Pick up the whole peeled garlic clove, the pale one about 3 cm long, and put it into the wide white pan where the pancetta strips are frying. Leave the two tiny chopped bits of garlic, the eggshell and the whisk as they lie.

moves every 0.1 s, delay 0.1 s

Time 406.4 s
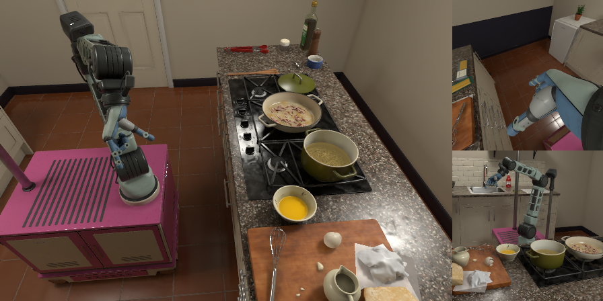C546 R450623364557578473434523428061t513489603i513589604m505537563r491533556l482533550e380618476

R555512476501505506500e528491449
R556513480499504506500e531495453
R558515483498504505500
R558516487497504504500
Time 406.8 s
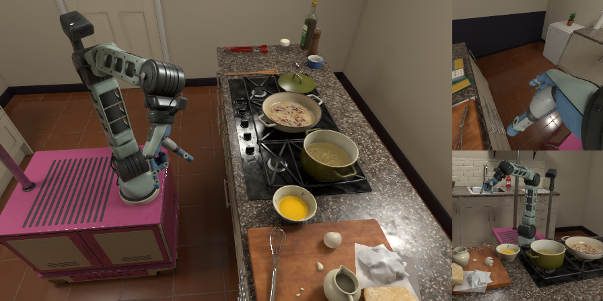C546 R475630355548582469428517433061t513489603i513589604m505537563r491533556l482533550e394615455

R558516490495504504500
R558516494495504503500
R554516498495503502500
R552516501494503501500
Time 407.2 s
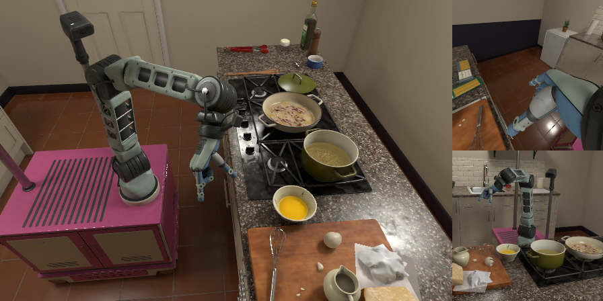C546 R497636351542582462423509436061t513489603i513589604m505537563r491533556l482533550e407617442

R549515503494503500500
R544515505494502500500
R540515506495501500500
R536513507495501499500
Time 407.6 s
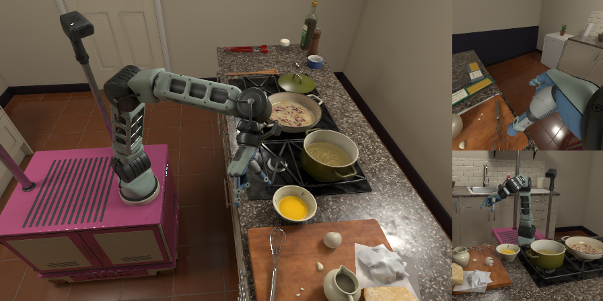C546 R521645353539579453421503439061t513489603i513589604m505537563r491533556l482533550e426622432

R531511507495502499500
R525508507496501499500e520509491
R520507506497500499500
R514505505498501499500
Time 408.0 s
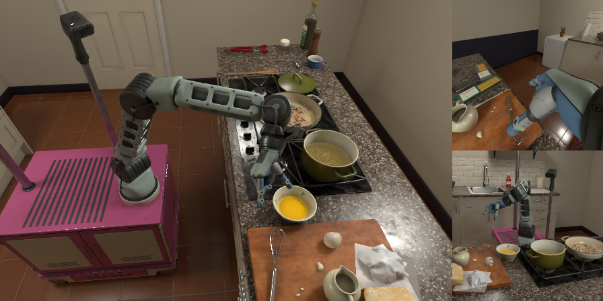C546 R533649355539575447420500440061t513489603i513589604m505537563r491533556l482533550e435626429

R509503505
R503501502
hold
R499498501
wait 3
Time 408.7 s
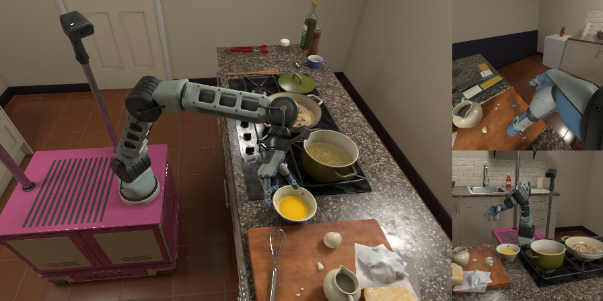C546 R536650356539575447419500441061t513489603i513589604m505537563r491533556l482533550e438628429

hold
R498497501
R497497501
hold
R498498501
hold
Rt500501500
R502502500t500508501i499492501
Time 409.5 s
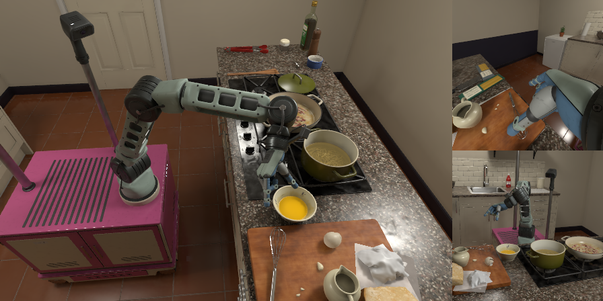C546 R535650357539575447419500441061t513490603i513589604m505537563r491533556l482533550e437627429

R506508499t500511498i500489497
R511514496501501501500t500514492i500487493
R516519494502502502500t500513487i500488487
R520526492504503503500t500511488i500490489
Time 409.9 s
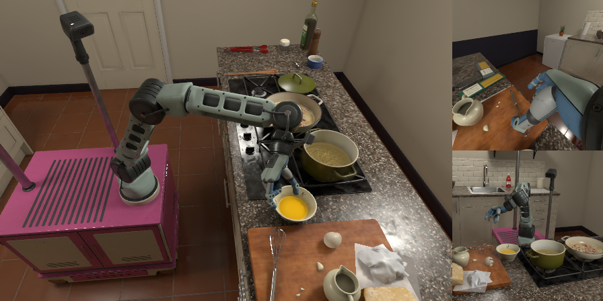C546 R540656355537576447419500442037t513505598i513573598m505537563r491533556l482533550e443631426

R523530491505504503500t500511493i500490494
R525533488506505503500e536530479
R526535486506505504500t500507498i501493498m500500499r500501499l501500499
R523534484506504504500t501502500i501496500m500500499r500501500l501500500
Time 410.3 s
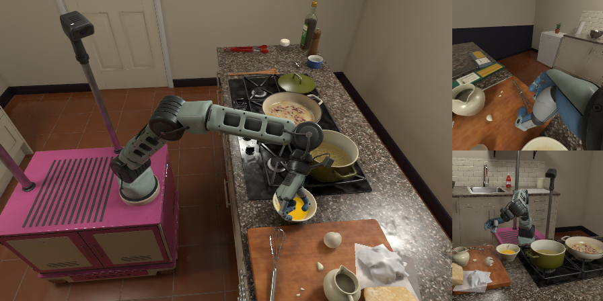C546 R551671349529583452415500448022t513516591i513563592m505537562r491533555l482533550e459644418

R521531486505504503500t500501500m500499500
R516525486503503502500m500500501
R513521486502502501500i500498500
R509516488t501508498i501491497m500500498r500500498l500500499
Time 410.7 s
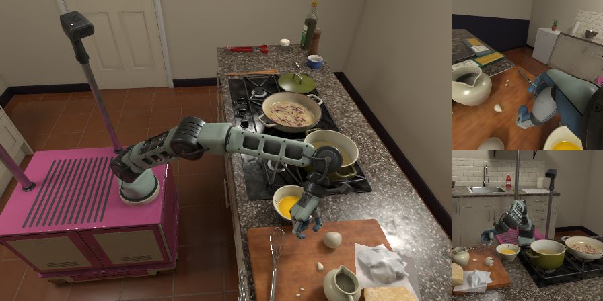C546 R559684343524586456412500452019t513517591i514560592m505536563r491534556l482533550e472658413

R507512491501500500500t501501500i499500500m500500499r500499500l499500500
R504507494m499500500l499500500
R502504496t500497501i499505501m500500501r500500501l500500501
R501501498l501500500
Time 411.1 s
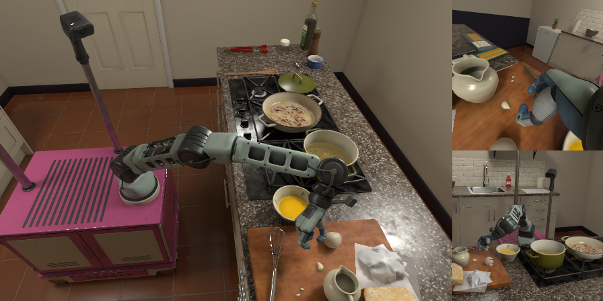C546 R562689340524587457412500452017t514519590i514560592m505536562r492533555l481533550e475663411

R500499499i500501500
hold
hold
R499500500t500501500i500499500
R503506495
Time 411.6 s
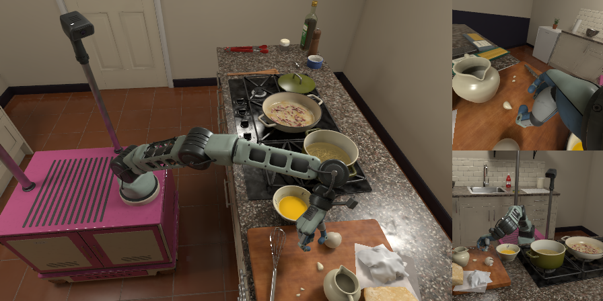C546 R562689339524587456412500452018t514518591i514561592m505536562r492534556l482533550e476663411

R506514490
R509520487
R508519487
R507519488
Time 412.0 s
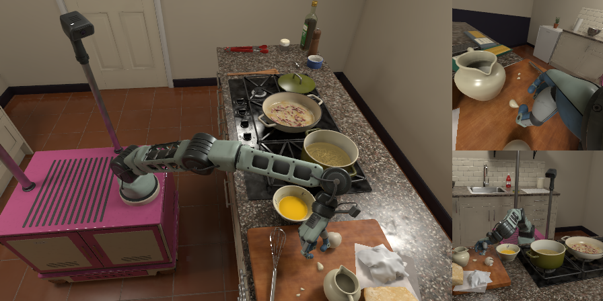C546 R566696334524587457412500452017t514519591i514560591m505536562r492534556l482533550e481672408

R505515491
R504511494
R502506496
R501503498
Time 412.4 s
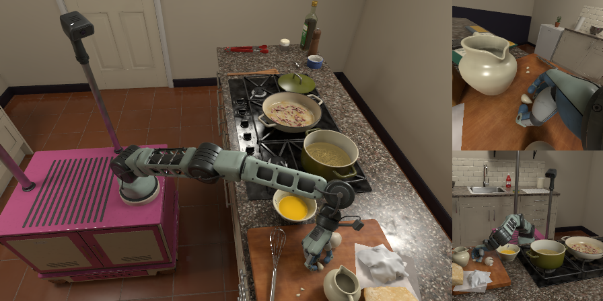C546 R568703331524587457412500452017t514519591i514560591m505536562r492534556l482533550e484678406

R501499499t500503500i500497500
R502499500t500502499i500498499r500500499
R503499500i500497499m500500498r500500498l500500498
R502499501t500502499m500500497
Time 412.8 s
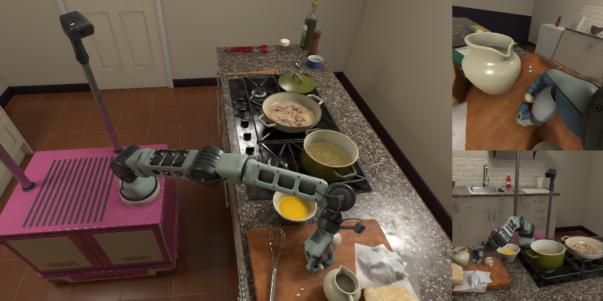C546 R569703330524587457412500452013t514521590i514558591m505536562r492534555l482533550e486682406

R501498501t500501500r500500497l500500498
Ri500499500m500500497l500500498
Rt500501500i500498500
Rt500499501i500500501m500500503r500500502l500500501
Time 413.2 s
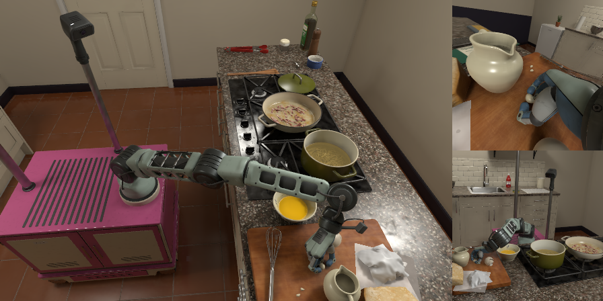C546 R570703330524587457412500452011t514523590i514556591m505536559r492534553l482533548e487683406

Ri500501501l500500503
Rt500499501
R498499500r500500502
R496499499
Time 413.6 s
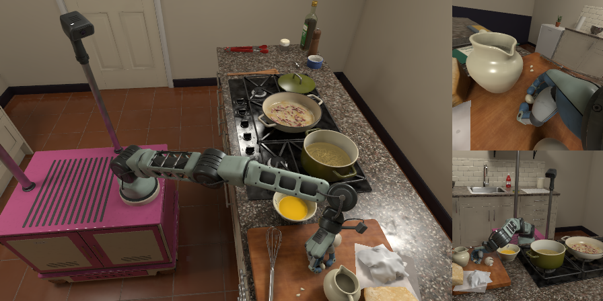C546 R570703330524587456412500452012t514522590i515557592m505536562r492534554l482533550e487683406

R495499499500502500500
R495499501500504500500
R497499503500504500500
hold
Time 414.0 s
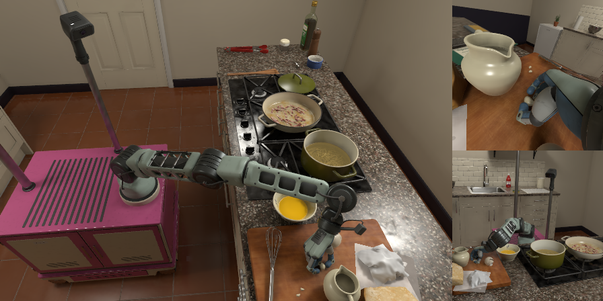C546 R568703329522587456411500455012t515522590i515557591m505536562r492534556l482533550e487684406

R499498502499501500500
R499499501
hold
hold
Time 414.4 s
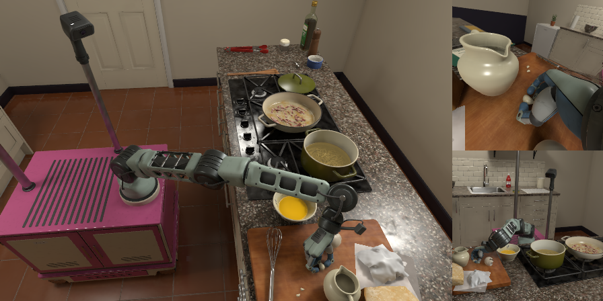C546 R568703330522587455410500457012t515522590i515557591m505536562r492534556l482533550e487684406

hold
Rt499505500i500495500
Rt500505500
hold
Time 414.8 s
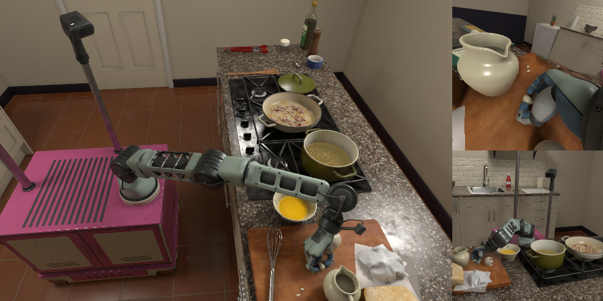C546 R568703330522587455410500457009t515524590i515555592m505536562r492534556l482533550e487684406

Ri501495500
Rt499499500i500497500
Ri500498499r500500499
R499498501t500500499m500500498r500500498l501500498
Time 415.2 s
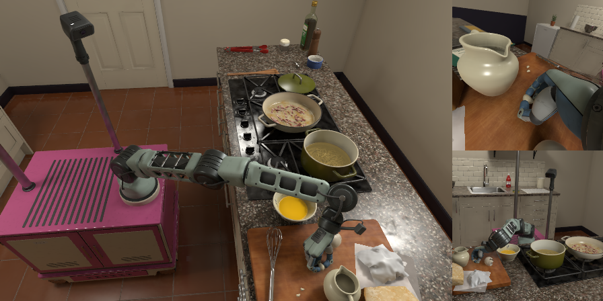C546 R568703330522587455410500457006t515525590i515551592m505536562r492534556l482533550e487684406

R499496502t500502499i500497499m500500497r500500497
R498493503
R497488503m500500498r500500498l500500498
R497484504t500503499m500500498r500501498
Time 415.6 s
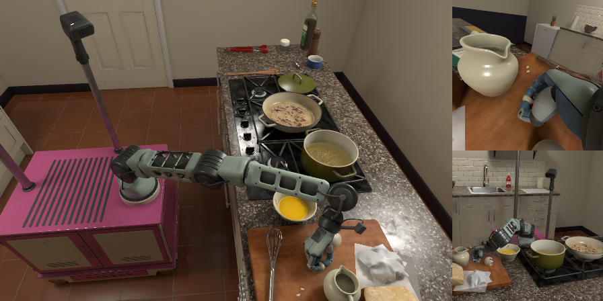C546 R568702330522587455410500456005t515526590i515550592m505536559r492533553l482533548e487684407

R497481505
R497478506l500501499
R497480506
R497485505e508515502
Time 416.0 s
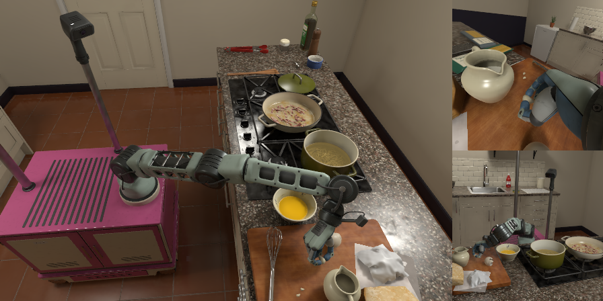C546 R567694332522587455410500456005t514526590i515550592m505536558r492534551l482534546e489687408

R497491503e506512501
hold
R498498501
hold
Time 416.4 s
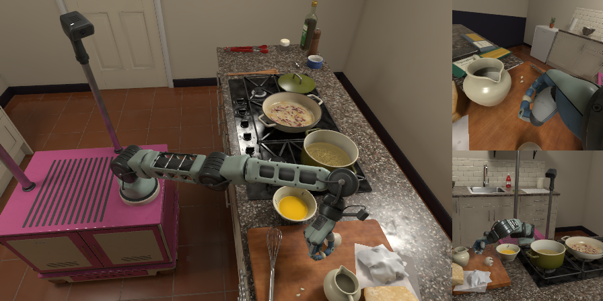C546 R567691333522587455410500456005t514526590i515550592m505536558r492534551l482534546e491690409

hold
R498498501
R496494502e492482499
R493491504
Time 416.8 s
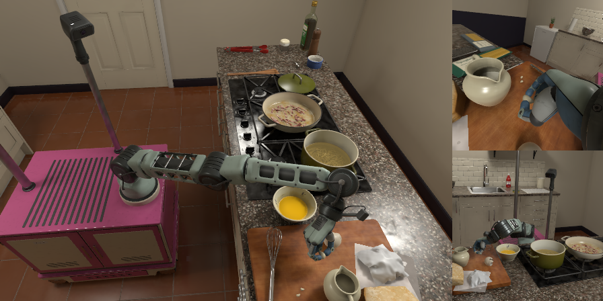C546 R566691333521587455410499457005t514526590i515550592m505536558r492534551l482534546e489687408

R489487509500499499500
R487488514500498499500t501502500
R485487520499496499500
R484486525498494499500
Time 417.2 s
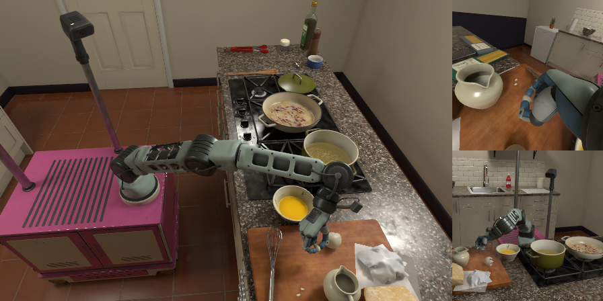C546 R561686338524586455411500454005t515526590i515550592m505536558r492534551l482534546e476664411

R484485532496493498500
R485487536496492497500
R485487543495490496500
R486487547494488496500
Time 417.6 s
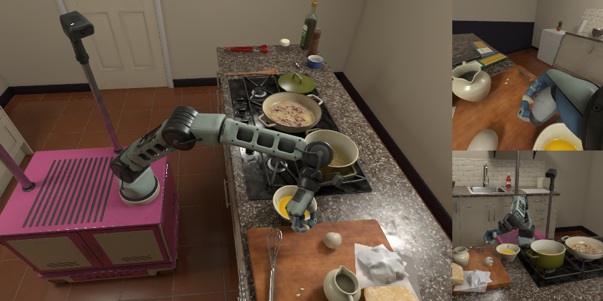C546 R555681353533581452418500443005t515526590i515550592m505536558r492534551l482534546e459643421

R487487551494486495500e459464527
R489488552494485495500
R490489552494485494500
R492490553495484494500
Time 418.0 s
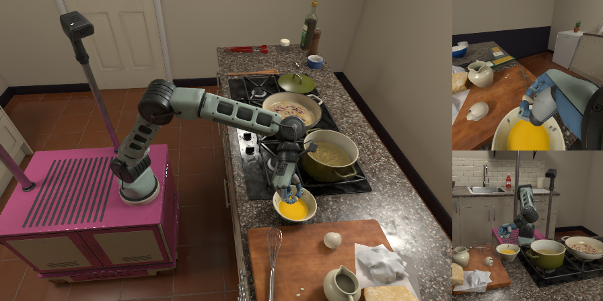C546 R551676376550573454432500426005t515526590i515550592m505536558r492534551l482534546e442628433

R494491553496483495500
R495492553497482496500
R496492552498482496500
R497492551499482497500
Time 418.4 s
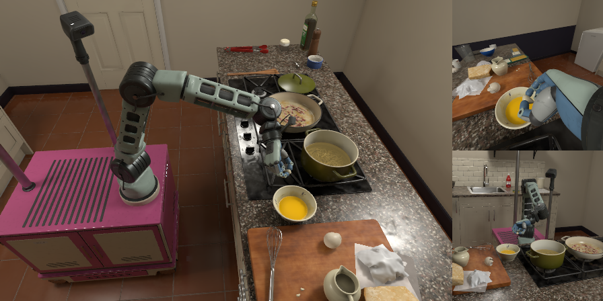C546 R549672399566567466454500411005t515526590i515550592m505536558r492534551l482534546e427621443

R499493552500482498500
R499494551500482499500
R501495552500482501500
R502495552501482502500
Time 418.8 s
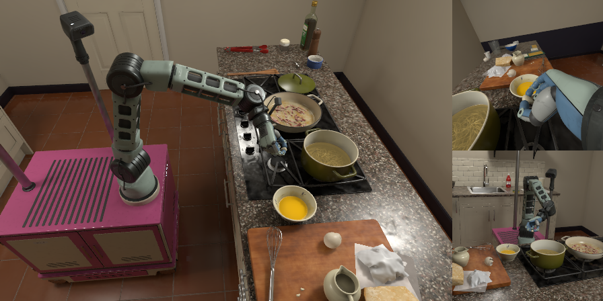C546 R549670423573566485480500402005t515526590i515550592m505536558r492534551l482534546e417618449

R503496550501482504500
R504497551501482505500
R506499550500482506500
R508499550499483507500
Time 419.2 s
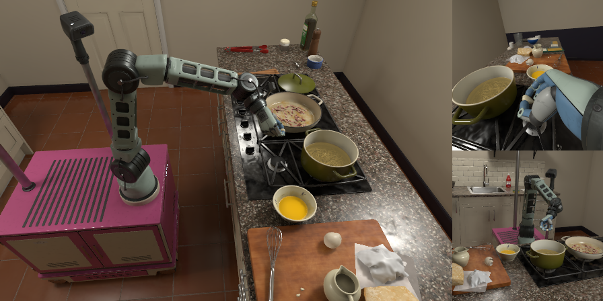C546 R551670445570571505507500400005t515526590i515550592m505536558r492534551l482534546e414617452

R509500551499484508500e511502497
R510502551499484509500
R512505549498484509500
R514508550497485509500
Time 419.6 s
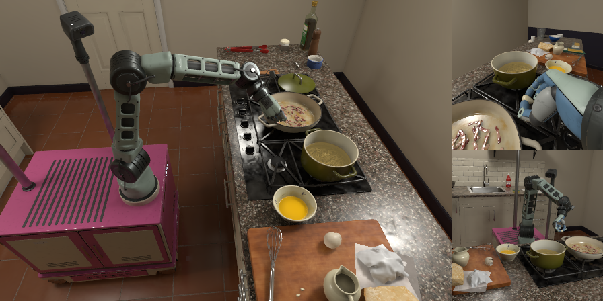C546 R555672468557580518531500405005t515526590i515550592m505536558r492534551l482534546e421619452

R517512549497486509500
R519516545497487508500
R519522539497489507500
R518526531497491506500
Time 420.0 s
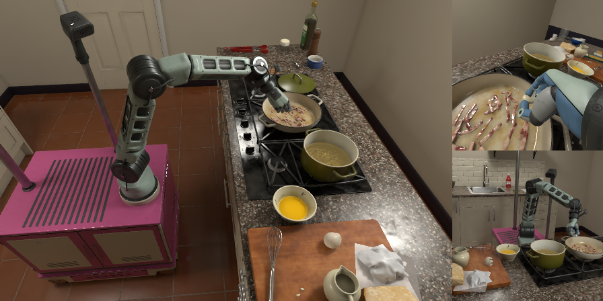C546 R562678486543587523547500412005t515526590i515550592m505536558r492534551l482534546e432622452

R515528522498492504500
R511527514499495502500e522511498
R508524508499497500500
R505521505500499500500
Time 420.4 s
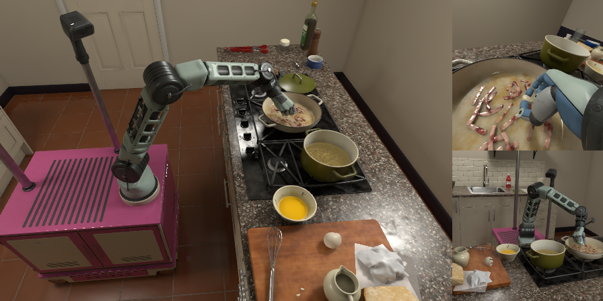C546 R568691495536590524556500417005t515526590i515550592m505536558r492534551l482534546e445628452

R502514503
R501509501
hold
R499500500
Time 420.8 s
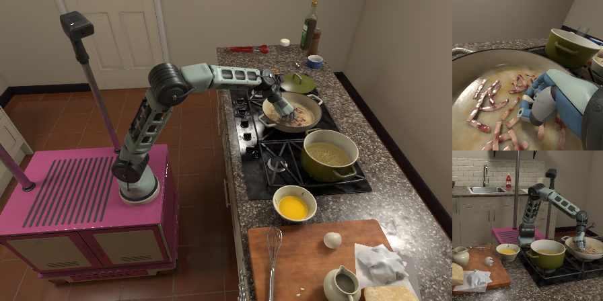C546 R569697496536590525556500417005t515526590i515550592m505536558r492534551l482534546e449630453

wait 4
R499499499
hold
hold
hold
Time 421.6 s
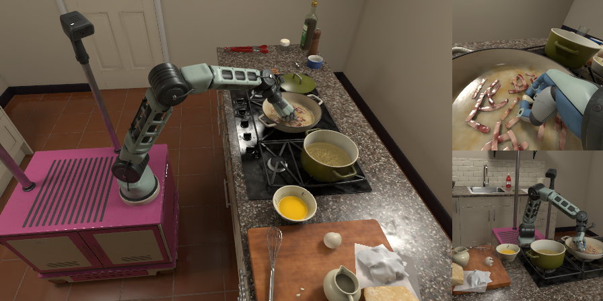C546 R569697496536590525556500417005t515526590i515550592m505536558r492534551l482534546e449630453

Rt500501500i500498499
Rt500501500i500499500
Rt500498500i500502500
Rt500497500i500503500
Rt500496500i500504500
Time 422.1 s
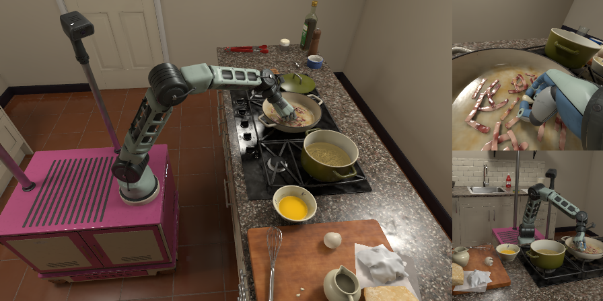C546 R569697496536590525556500417006t515525591i515551592m505536558r492534551l482534546e449630453

Rt500498500i500504500m500500501r500500501l500500501
Ri499503500m500500503r500500502l500499502
Rm500500504
R499494499t499493501i499508500r500500502l500499502
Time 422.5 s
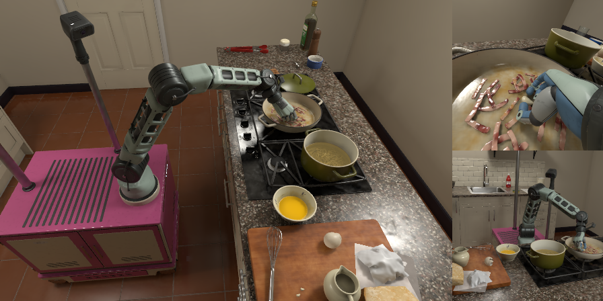C546 R569697496536590525556500417011t515522590i515555592m505536559r492534552l482533547e449630453

R497485498m500500502r500500502
R494475497500500499500t498493500i499507499l500500501
R491467495501500498500t498490501i499512502l501500501
R487460493503500496500t499487508i499517512r500499501
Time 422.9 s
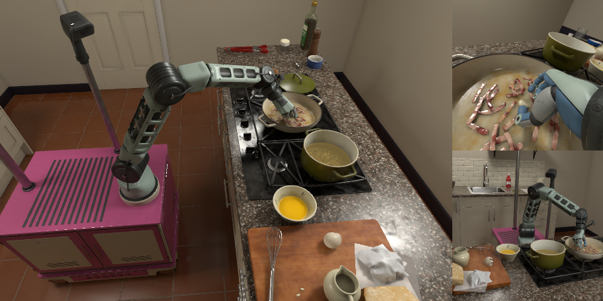C546 R568690495537590525556500417022t514515591i514563592m505536562r492534554l482533549e444627452

R482457490505500492500t500483512i500521513
R478456486507500489500t502480510i500515508
R474458484508500488500t501486505
R474464484507500489500t499493501i500504499
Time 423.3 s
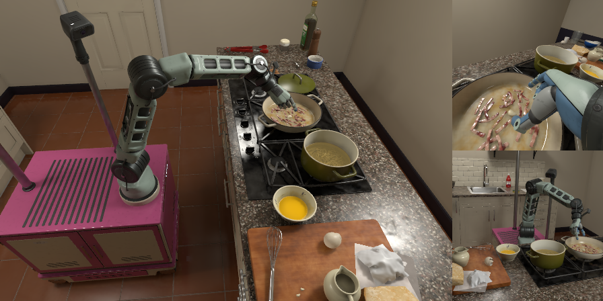C546 R560671490548582532556500417054t514495603i513586604m505536562r492533555l482533550e424620452

R476470485506500491500t498497500
R479475487505500493500
R483480490503500495500t500499500
R489488493
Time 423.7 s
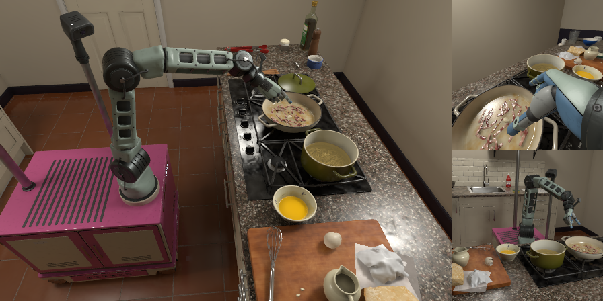C546 R551658484558572539556500417061t512489603i513589604m505536562r492533555l482533550e408616455

R494494497500500499500
hold
hold
R499499500
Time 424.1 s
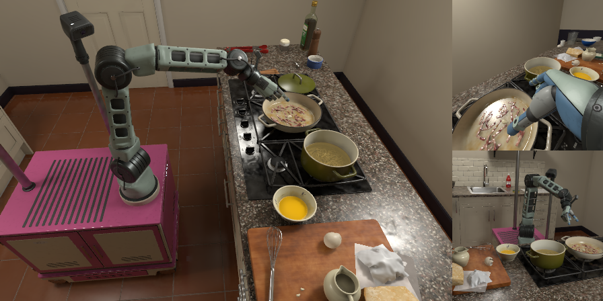C546 R549657482559571539556500417061t513490603i513589603m505536562r492533555l482533550e406616456

hold
hold
hold
hold
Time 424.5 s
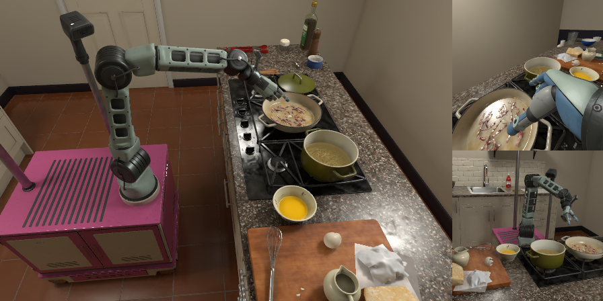C546 R549657482559571539556500417061t513490603i513589603m505536562r492533555l482533550e406616456

hold
hold
hold
hold
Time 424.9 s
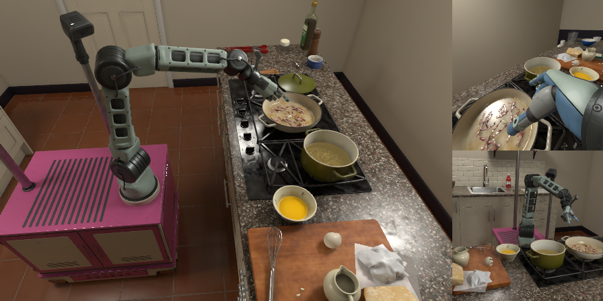C546 R549657482559571539556500417061t513490603i513589603m505536562r492533555l482533550e406616456

done
